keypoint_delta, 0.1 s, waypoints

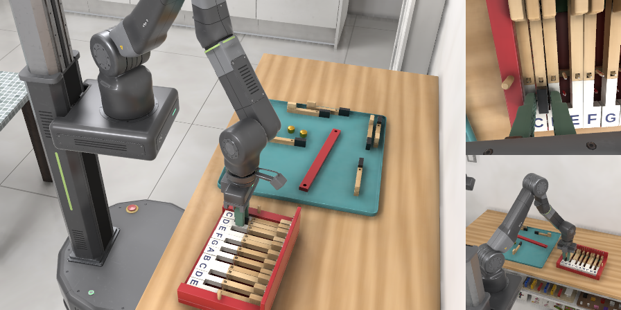R 16 914 894, 1 100 0, -34 0 -94, 17. Base. Camera 965, 0 63 78, 100 1 0

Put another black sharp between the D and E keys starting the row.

R513449510503500498496500501 B500500500
